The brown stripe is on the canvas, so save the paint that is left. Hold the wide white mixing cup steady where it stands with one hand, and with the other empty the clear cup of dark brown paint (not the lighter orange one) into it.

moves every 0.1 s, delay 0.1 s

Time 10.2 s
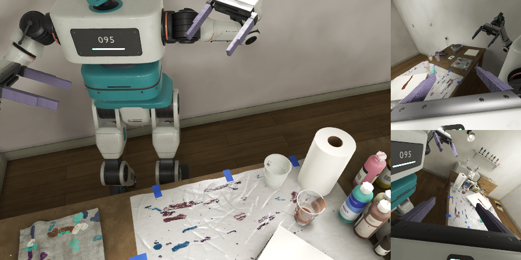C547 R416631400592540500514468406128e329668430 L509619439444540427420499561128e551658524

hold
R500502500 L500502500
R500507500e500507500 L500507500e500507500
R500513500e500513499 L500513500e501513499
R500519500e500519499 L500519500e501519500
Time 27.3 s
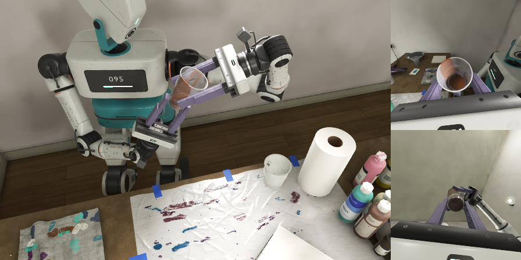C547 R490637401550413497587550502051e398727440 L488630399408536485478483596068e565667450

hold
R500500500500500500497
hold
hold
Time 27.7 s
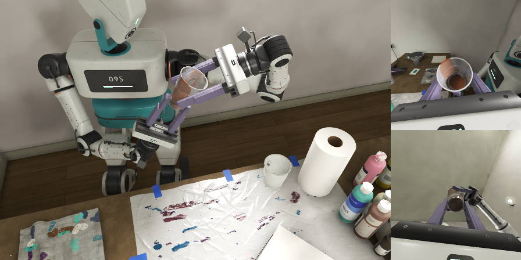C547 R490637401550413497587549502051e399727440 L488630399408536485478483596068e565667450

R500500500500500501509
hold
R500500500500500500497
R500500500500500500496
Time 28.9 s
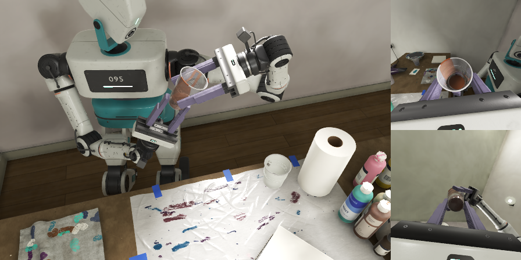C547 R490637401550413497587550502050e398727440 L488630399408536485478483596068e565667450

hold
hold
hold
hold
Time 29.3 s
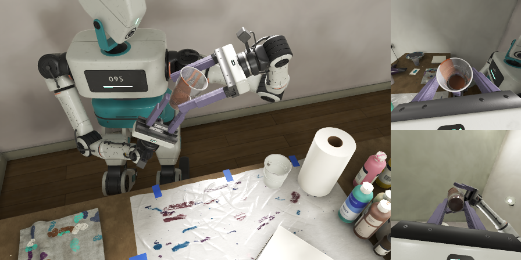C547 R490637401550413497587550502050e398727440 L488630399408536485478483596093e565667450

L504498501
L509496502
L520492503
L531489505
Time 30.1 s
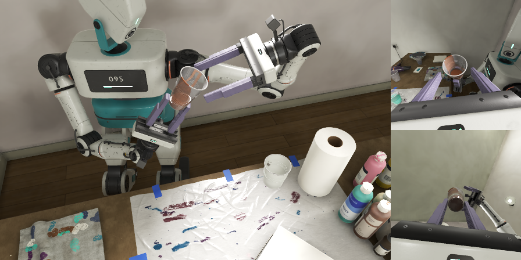C547 R490637401550413497587550502050e398727440 L507623402408535485478483596093e565664451

L541527505501482495500
L536535505502481494500
L533539505502482494500e505481587
L531540505502482494500
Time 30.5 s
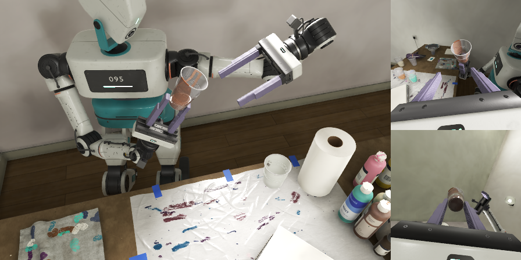C547 R490637401550413497587550502050e398727440 L523631404414540468458483589093e571663475

L532542505502481495500
L531543505502481494500
L530543505502482494500
L529544505502482494500
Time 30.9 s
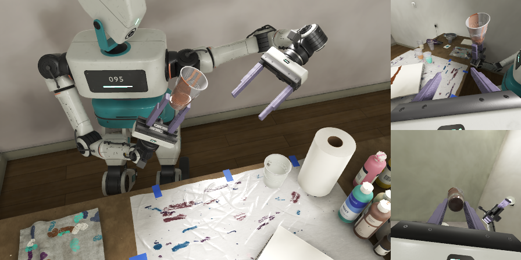C547 R490637401550413497587550502050e398727440 L538651407432549445432486571093e566655507

L528544505502482494500
L528544505502481494500
L528544504502481495500
L528544504502482495500
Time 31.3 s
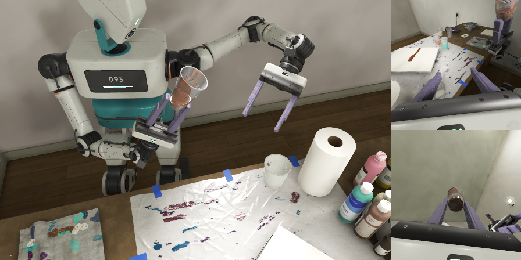C547 R490637401550413497587550502050e398727440 L550671409454555430414490549093e557654524

L528544502502482495500
L527543501503482495500
L522538498502485495500
L516531496501487496500
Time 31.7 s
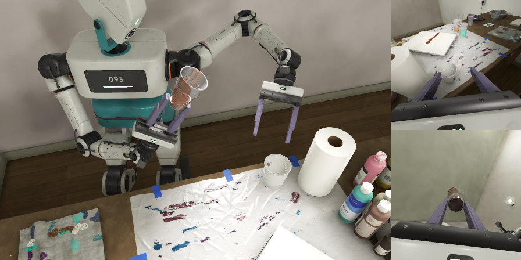C547 R490637401550413497587550502050e398727440 L562690410478560423403496524093e550652532

L510522495501491497500
L505513494501494498500
L502506495501497499500
L500502498
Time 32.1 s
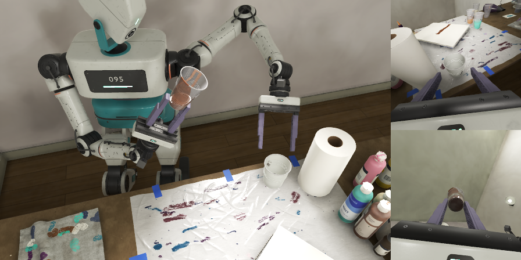C547 R490637401550413497587550502050e398727440 L567700408492561421400500510093e549647532

hold
hold
L500500500
hold
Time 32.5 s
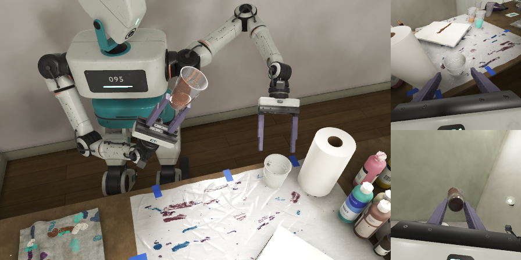C547 R490637401550413497587550502050e398727440 L567701407493562422400500509093e550646531

hold
L500502498
L499504495
L499510489
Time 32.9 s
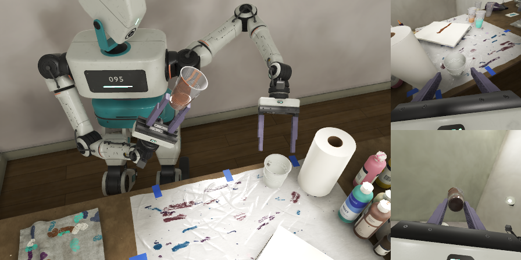C547 R490637401550413497587550502050e398727440 L567701407493562422400500509093e550646531

L499515482
L498518478500499500500
L498519477
R502500500501500501500 L498518477e516502474
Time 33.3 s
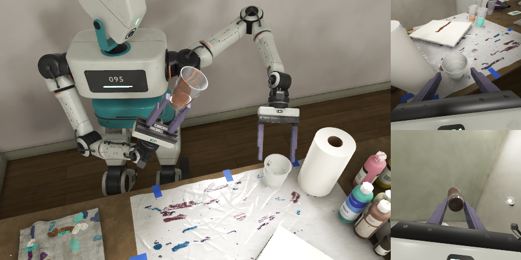C547 R490637401550413497587550502050e398727440 L567706401493562422400500509093e555645523

R507502499501500502500 L498518478e514502477
R507502500e497497493 L498512485e509500482
R503500500500500501500e491494487 L500505494e504499492
Re487493484 Le500499499
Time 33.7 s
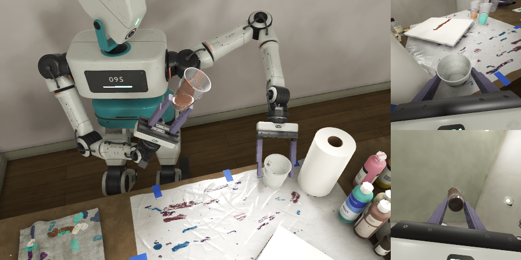C547 R492638401551414496586551502050e398727439 L566714391493562422400500508093e561645514

Re487492483
Re488491483
R500500500e489490483
Re489489483 L499500500
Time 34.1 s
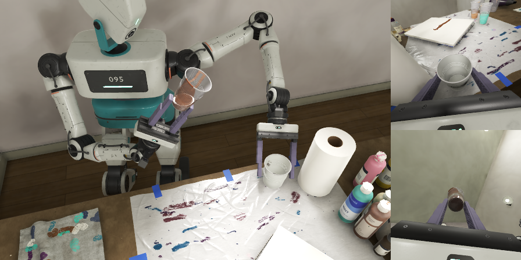C547 R492638401552415496585552502050e393723432 L566714391494562422400500508093e561645513

Re489487483 L499500500500500500497
R507504499500500502500e494488487 L500502497
R518510498500500505500e501491493 L500506492
R529517497501500509500 L500508490
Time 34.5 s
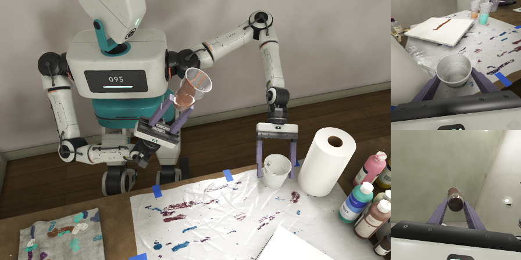C547 R493639401553415496585553502050e389718425 L566714390494562422400500508092e561645513

R537522497501500512500 L500506493500500500497
R540527497501500514500 L500503496
R540531496502500515500 L500501498500500500497
R537532496502500515500 L500500500
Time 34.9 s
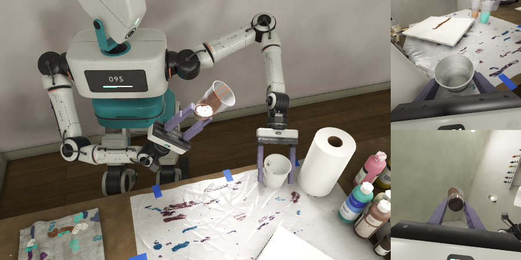C547 R508648399566425495575566503050e393715423 L566717387494562422400500508087e563645509

R533531497501500515500e505489492 L500500501500500500497
R526528497501500513500e503489492
R519523498501500510500 L500500500500500500497
R513517499501500507500
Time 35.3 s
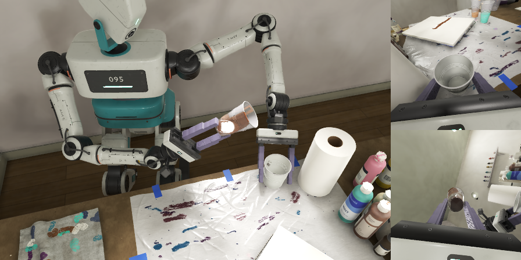C547 R522661398580440493560580504050e396711421 L566717387494562422400500508081e563645509

R509511499500500505500 L500500500500500500497
R504506499
R501502500500500501500e499497497
R500500500 L500500500500500500497
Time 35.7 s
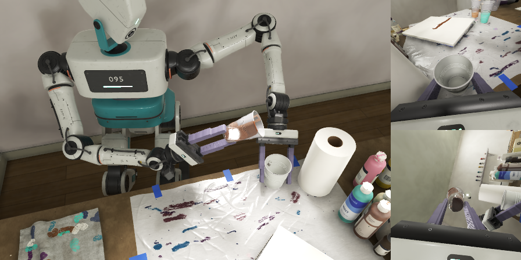C547 R526667397585447493553584505050e397710421 L566717387494562422400500508076e563645509

hold
L500500500500500500496
L500500500500500500509
L500500500500500500497
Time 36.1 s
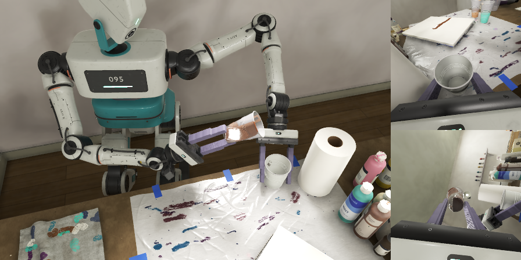C547 R526667397585447493553585505050e396709420 L566717387494562422400500508074e563645509

L500500500500500500496
L500500500500500500509
hold
hold
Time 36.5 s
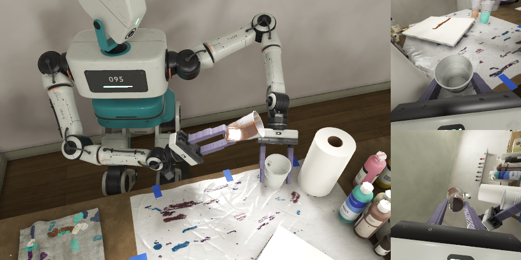C547 R526667397585447493553585505050e396709420 L566717387494562422400500508073e563645509

L500500500500500500497
L500500500500500500509
R502502500500500501500
R504506500500500502500
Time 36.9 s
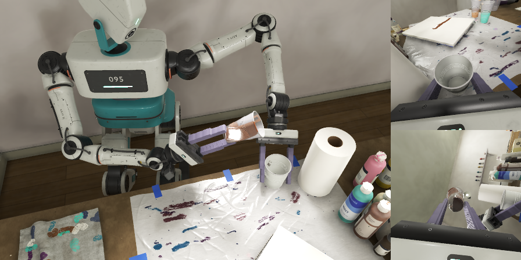C547 R526667397585447493553585505050e396709420 L566717387494562422400500508074e563645509

R507512500500500504500e501495496
R511519499500501507500e501493495
R513524498500501510500e501494496
R513526498501500511500
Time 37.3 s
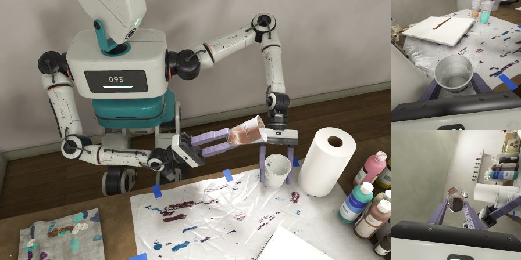C547 R529672397588453493548588505050e397708419 L566717387494562422400500508073e563645509

R512527499501500511500
R510526499501500510500
R509520499501500510500
R509512499501500510500
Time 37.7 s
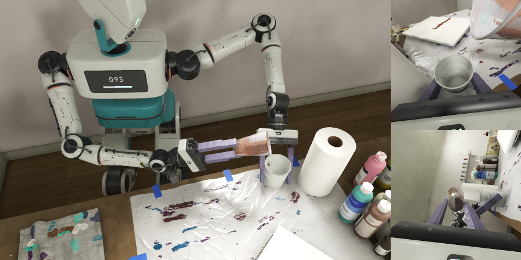C547 R534684397594467492533594506050e397706418 L566717387494562422400500508074e563645509

R510507500501500511500
R509507499501500511500
R508503499501500510500
R507498500501500510500
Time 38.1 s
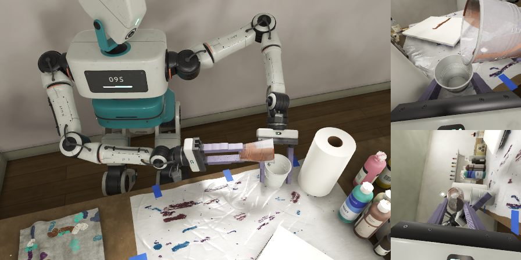C547 R538687396598481492520598507050e398701415 L566717387494562422400500508074e563645509

R506494500501500510500
R505494499501500510500
R504494499501500510500
R502493500501500510500
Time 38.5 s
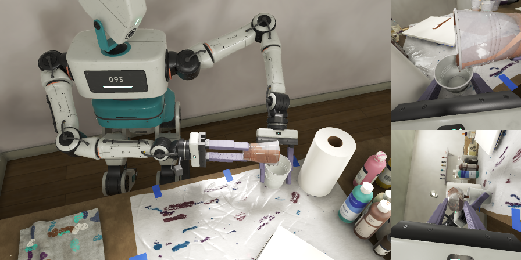C547 R541686396600498491503600508050e400691411 L566717387494562422400500508074e563645509

R501494501501500510500
R499494501500500509500
R498495501500500508500
R498497500501500507500
